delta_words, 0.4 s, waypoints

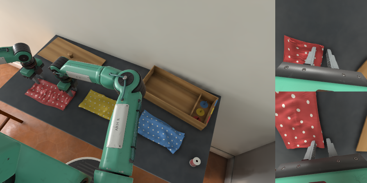R -321 843 499, -2 100 -4, 33 5 94, 31. L -521 843 576, -2 100 -5, 34 5 94, 31. Base. Camera 1706, 4 85 52, 100 -5 0

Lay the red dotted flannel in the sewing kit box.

R left 3 down 3 near 9 tipaway 0 close 19 L left 4 down 2 near 9 tipaway 0 close 19 B500500500
